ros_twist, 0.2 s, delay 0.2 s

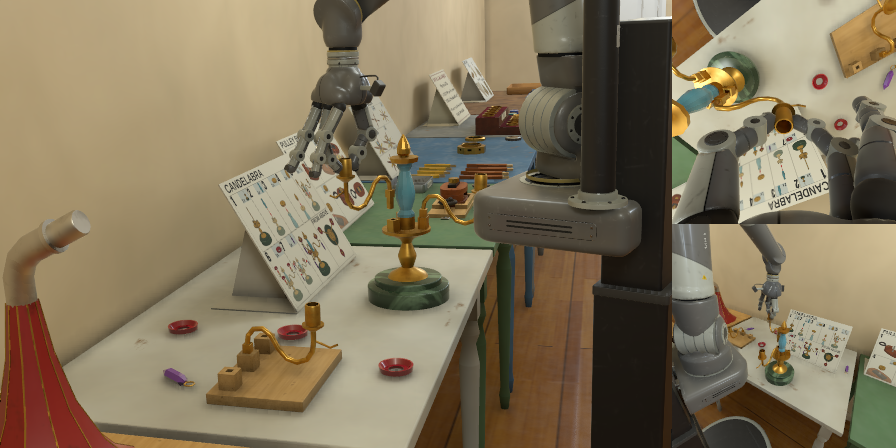R 426 152 1112, 1 4 -100, 25 97 5, 16, tips 0 -21 175, 30 95 177, 0 18 178, -30 104 173. Base. Camera -502 1434 1374, 58 -78 -24, -81 -59 -5

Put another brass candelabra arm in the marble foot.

twist: {linear: {x: 0.001, y: -0.002, z: -0.026}, angular: {x: -0.01, y: 0.00, z: -0.02}}
gripper: {position: 0.002}
thumb: {thumb_x: 0.000, thumb_y: 0.000, thumb_z: 0.000}
index: {index_x: 0.000, index_y: 0.000, index_z: 0.000}
middle: {middle_x: 0.000, middle_y: 0.000, middle_z: 0.000}
ring: {ring_x: 0.000, ring_y: 0.000, ring_z: 0.000}
cmd_vel: {linear: {x: 0.000, y: 0.000}, angular: {z: 0.00}}
